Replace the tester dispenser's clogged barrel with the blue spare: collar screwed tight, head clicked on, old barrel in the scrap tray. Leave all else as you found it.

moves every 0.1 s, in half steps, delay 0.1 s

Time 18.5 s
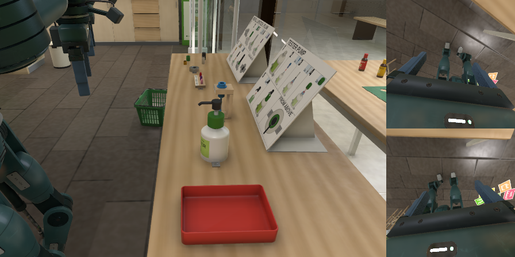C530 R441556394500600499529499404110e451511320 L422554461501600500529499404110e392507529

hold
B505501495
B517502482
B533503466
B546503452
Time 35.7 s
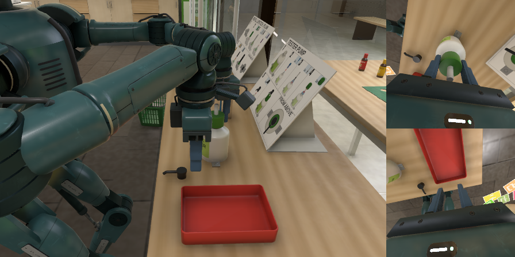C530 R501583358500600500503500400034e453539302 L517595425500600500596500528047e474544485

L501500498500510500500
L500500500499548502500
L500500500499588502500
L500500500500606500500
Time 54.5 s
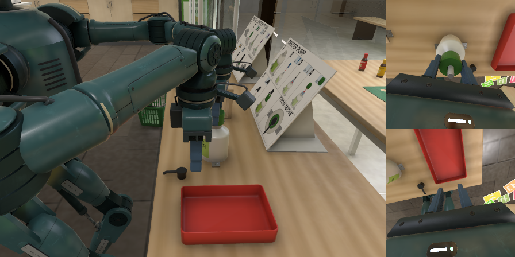C530 R501583358500600500503500400034e453539302 L517593424500600499498499400047e474543485

L496500502502394501500
L496500502502394501500
L496500502503394502500
L497500501503396502500e498496499
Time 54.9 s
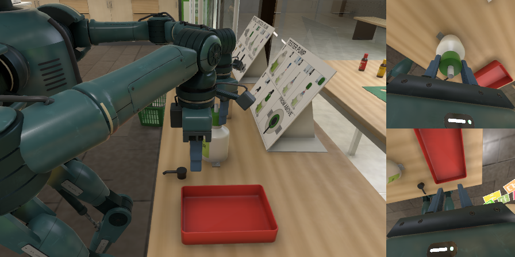C530 R501583358500600500503500400034e453539302 L517593424501600499562499422047e474543486

L497500501503394502500
L497500501503394502500
L497500501502402501500
L498498499500438500500
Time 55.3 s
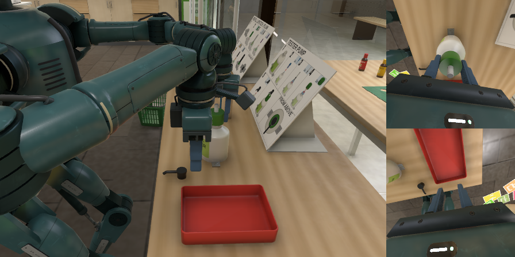C530 R501583358500600500503500400034e453539302 L517593424500600500600500497047e474543485

L498496499500478500500
hold
hold
L500498500
hold
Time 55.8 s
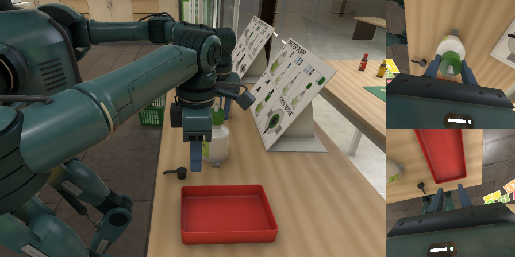C530 R501583358500600500503500400034e453539302 L517593424500600500600500507047e474543485

L500496500
L500486500500504500500e499486502
Re502506501 L500472500500508500500
L500462500500510500500
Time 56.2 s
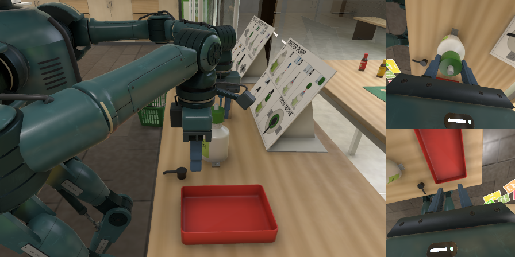C530 R501583358500600500503500400034e453538301 L517590424500600500600500505047e474542485

L500454500500512500500
L501438498500516500500
R499498504 L498430503500520500500e498458492
R504496522 L490436522500526500500
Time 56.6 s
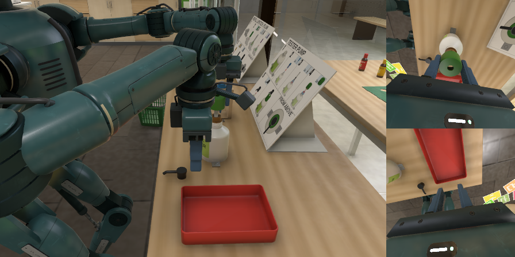C530 R501583358500600500503500400034e453539302 L517579424500600500600500494047e474537484

R511490547 L479450548500532500500
R517486575 L467476577499532502500
R520484591 L458502593499530502500
R523482601 L456518599501530503500
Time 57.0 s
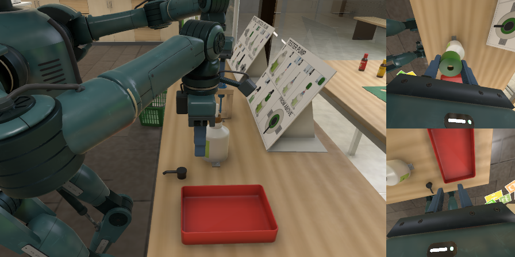C530 R505580373500600500503500400034e462538312 L510571439501600499595499469047e469533500

R522482602e551480581 L456524599502532501500e457518597
R523482601e544478584 L458540593500532500500e451520592
R523482601 L461556585499532502500
R523488601 L466574574501532503500
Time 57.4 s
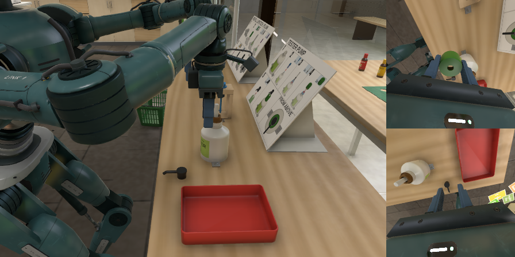C530 R509577392500600500503500400034e470535326 L501577457501600500587499450047e462536515

R523494601 L471586563502532501500
R524498599 L476594552500532500500
R523502596 L479598544500530500500
R520506577 L486602531500520500500
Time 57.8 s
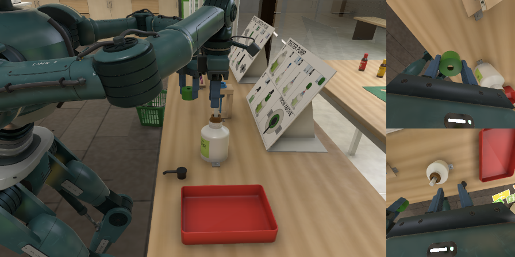C530 R515575417499600500503500400034e478532352 L495599471500600500570500428047e450548530

R513508552 L489602519500508500500
R507506525 L494584508500502500500e492524504
R503502507 L498560503e498514499
L500530500e498512499
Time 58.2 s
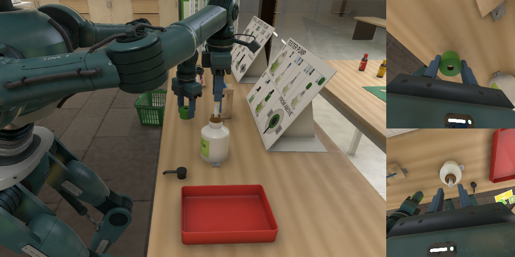C530 R516577424500600500503500400034e478533360 L494617473500600500567500426047e448554531

L500510500
hold
hold
hold
R500516500 L500508500
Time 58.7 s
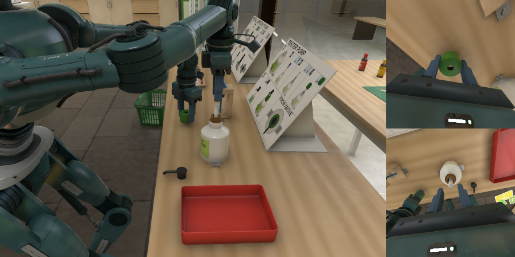C530 R516577424500600500503500400034e478533360 L494619473500600500567500426047e448555531

R500534500 L500516500
R500546500 L500520500
R500544500 L500518500
R500534500 L500510500
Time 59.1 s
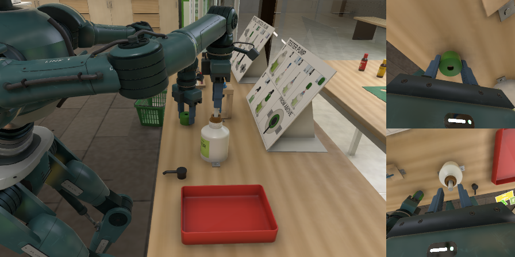C530 R516584424500600500503500400034e478537359 L494622473500600500567500426047e448557531

R500524500
hold
R500504500
R500500500500500500466 L500504500500500500517
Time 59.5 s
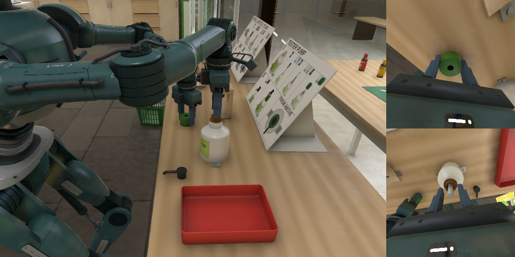C530 R516588424500600500503500400034e479538359 L494622473500600500567500426047e448557531

hold
hold
hold
hold
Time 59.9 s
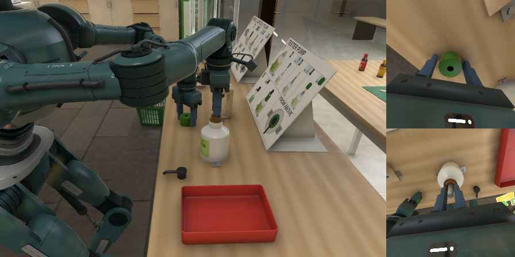C530 R516588424500600500503500400013e479539359 L494623473500600499567500426064e448557531

hold
hold
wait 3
R500482500
R500464500
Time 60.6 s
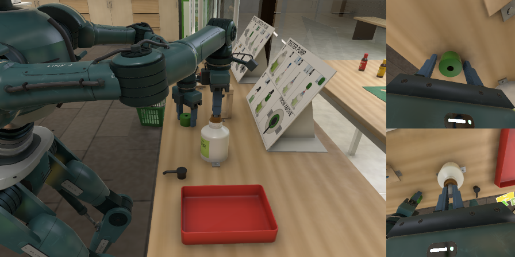C530 R516587424500600500503500400010e479538359 L494623473500600500567500426064e448557531

R500452500
R500448500 L500496500
R500448500 L500476500
R499450497 L500450500
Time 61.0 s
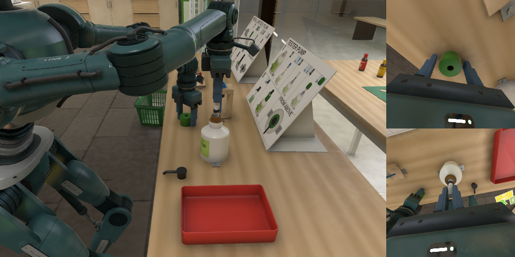C530 R516577424500600500503500400010e478534359 L494622473500600500567500426064e448557531

R494452481 L501420498
R488458460 L503404492500500500481
R482478431 L511400476e524454483
R478500412 L520408458
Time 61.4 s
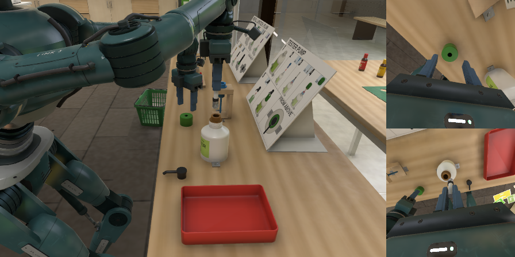C530 R515568418500600500503500400010e477529356 L494604472500600499567499426055e448551532

R478510402 L529418440
R476510401 L533430428
R475508403 L537444418
R473508401 L540454414
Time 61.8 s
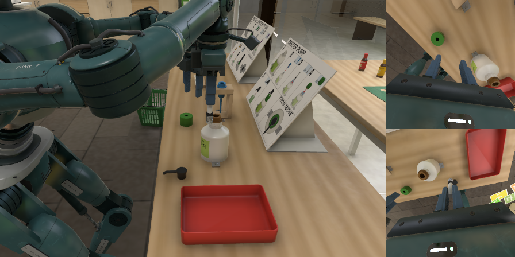C530 R509569397500600500503500400010e474531335 L501587459500600500567500426045e458543522

R475510403 L544470409
R475510403 L544484404
R475508403e446506419 L543494403
R475506403 L541500409
